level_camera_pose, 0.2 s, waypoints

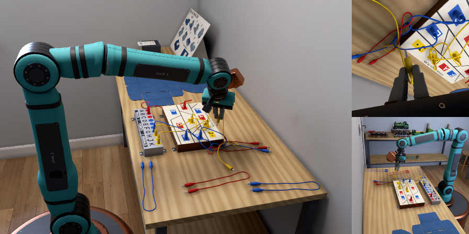R 170 650 1116, 13 93 36, -94 0 33, 11. Camera 1604, 0 51 86, 100 -1 0
R542662529513593536406500533011

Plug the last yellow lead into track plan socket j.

R541663533533587538423501564000
